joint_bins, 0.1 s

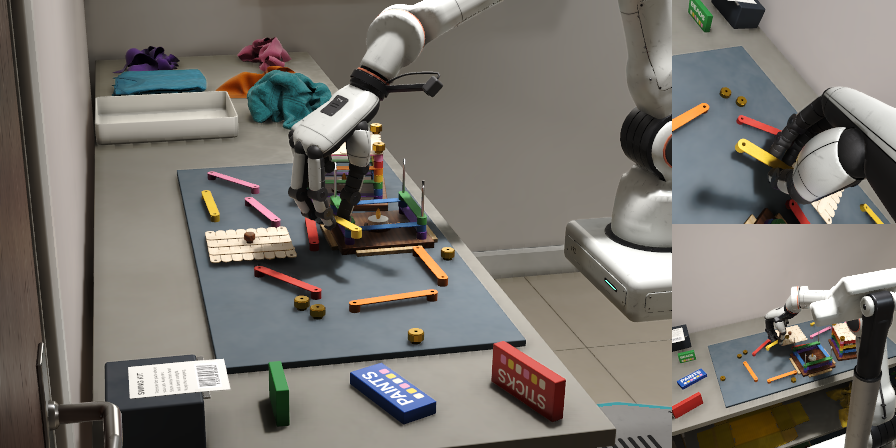R joints -4 10 105 9 36 -39, 660 101 106, -1 -1 -100, 94 35 -1, 12, tips 21 49 177, 34 82 179, 9 83 178, -15 61 79, -31 60 72. Torso joints 374. Base. Camera 981 1706 711, -18 -92 -36, -98 20 0

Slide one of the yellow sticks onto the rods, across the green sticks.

136 125 124 136 145 98 0 128 128 128 128 128 128 128 128 128 128 128 128 128 128 128 128 128 128 128
